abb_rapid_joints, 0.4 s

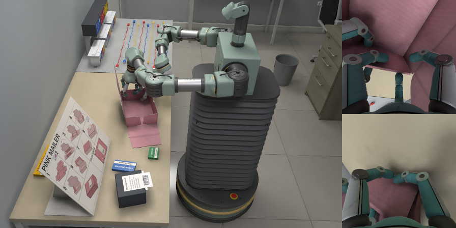R joints 83 27 -103 119 -164 92 101, 508 -58 4, 52 11 -85, -77 48 -41, 15, tips 0 -20 131, -3 -3 128, -19 11 132. L joints 86 5 -87 75 -144 113 104, 572 -16 58, 18 8 -98, 31 94 13, 43, tips 0 32 132, 27 -16 132, -22 -13 120. Torso joints 285. Base. Camera 339 1412 1105, 0 -77 -64, -100 -2 3
T_ROB_R: MoveAbsJ [83.2,27.0,-102.9,119.5,-163.6,91.8,101.0], vmax, fine, tool0;
T_ROB_R: g_MoveTo 14.8;
T_ROB_R: Set_thumb [0.0,-19.7,131.3];
T_ROB_R: Set_index [-2.7,-3.4,128.2];
T_ROB_R: Set_middle [-19.0,11.3,131.9];
T_ROB_L: MoveAbsJ [85.6,4.9,-86.5,75.4,-143.6,113.1,104.0], vmax, fine, tool0;
T_ROB_L: g_MoveTo 43.3;
T_ROB_L: Set_thumb [0.0,31.7,132.3];
T_ROB_L: Set_index [27.3,-15.9,132.5];
T_ROB_L: Set_middle [-22.4,-12.6,120.3];
Set_torso [285.1];
Set_base [0.0,0.0,0.0];

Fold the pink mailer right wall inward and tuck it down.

T_ROB_R: MoveAbsJ [83.1,26.9,-102.9,119.2,-163.4,91.7,100.8], vmax, fine, tool0;
T_ROB_R: g_MoveTo 0.0;
T_ROB_R: Set_thumb [0.0,-8.8,125.3];
T_ROB_R: Set_index [-14.5,-6.5,118.5];
T_ROB_R: Set_middle [-2.8,1.4,121.6];
T_ROB_L: MoveAbsJ [83.5,4.2,-88.4,73.7,-143.3,113.2,103.2], vmax, fine, tool0;
T_ROB_L: g_MoveTo 54.7;
T_ROB_L: Set_thumb [0.0,31.1,132.5];
T_ROB_L: Set_index [27.6,-16.0,132.3];
T_ROB_L: Set_middle [-23.0,-32.9,137.4];
Set_torso [284.2];
